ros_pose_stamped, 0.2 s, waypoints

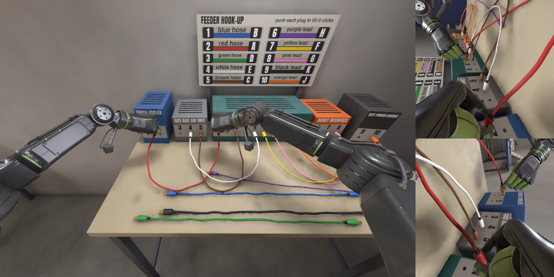R 673 -37 119, 69 1 -72, -2 100 0, 4, tips 16 33 124, 16 59 125, 7 45 62, -10 43 56, -22 42 51. L 654 238 119, 68 -1 -73, 1 100 0, 4, tips 15 -33 124, 16 -59 125, 6 -45 62, -10 -43 56, -22 -42 51. Base. Camera 110 3 516, 79 1 -62, 1 -100 0
right_pose: {position: {x: 0.6734, y: -0.0375, z: 0.1187}, orientation: {x: -0.007, y: 0.928, z: 0.005, w: 0.371}}
right_gripper: {position: 0.0039}
right_thumb: {thumb_x: 0.0164, thumb_y: 0.0331, thumb_z: 0.1241}
right_index: {index_x: 0.0156, index_y: 0.0590, index_z: 0.1254}
right_middle: {middle_x: 0.0067, middle_y: 0.0450, middle_z: 0.0625}
right_ring: {ring_x: -0.0105, ring_y: 0.0428, ring_z: 0.0555}
right_little: {little_x: -0.0223, little_y: 0.0423, little_z: 0.0506}
left_pose: {position: {x: 0.6540, y: 0.2380, z: 0.1188}, orientation: {x: 0.003, y: 0.930, z: -0.002, w: 0.368}}
left_gripper: {position: 0.0039}
left_thumb: {thumb_x: 0.0153, thumb_y: -0.0329, thumb_z: 0.1239}
left_index: {index_x: 0.0165, index_y: -0.0588, index_z: 0.1255}
left_middle: {middle_x: 0.0064, middle_y: -0.0450, middle_z: 0.0621}
left_ring: {ring_x: -0.0099, ring_y: -0.0429, ring_z: 0.0558}
left_little: {little_x: -0.0217, little_y: -0.0420, little_z: 0.0508}
base: {forward: 0.0000, left: 0.0000, turn_left: 0.000}

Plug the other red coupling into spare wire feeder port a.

right_pose: {position: {x: 0.6737, y: -0.0377, z: 0.1181}, orientation: {x: -0.006, y: 0.929, z: 0.005, w: 0.371}}
right_gripper: {position: 0.0000}
right_thumb: {thumb_x: 0.0181, thumb_y: 0.0451, thumb_z: 0.1206}
right_index: {index_x: 0.0173, index_y: 0.0466, index_z: 0.1213}
right_middle: {middle_x: 0.0067, middle_y: 0.0451, middle_z: 0.0624}
right_ring: {ring_x: -0.0106, ring_y: 0.0430, ring_z: 0.0551}
right_little: {little_x: -0.0219, little_y: 0.0423, little_z: 0.0507}
left_pose: {position: {x: 0.6541, y: 0.2378, z: 0.1187}, orientation: {x: 0.003, y: 0.930, z: -0.002, w: 0.368}}
left_gripper: {position: 0.0000}
left_thumb: {thumb_x: 0.0176, thumb_y: -0.0450, thumb_z: 0.1204}
left_index: {index_x: 0.0177, index_y: -0.0464, index_z: 0.1213}
left_middle: {middle_x: 0.0064, middle_y: -0.0450, middle_z: 0.0619}
left_ring: {ring_x: -0.0100, ring_y: -0.0432, ring_z: 0.0556}
left_little: {little_x: -0.0210, little_y: -0.0412, little_z: 0.0514}
base: {forward: -0.0001, left: 0.0000, turn_left: 0.000}
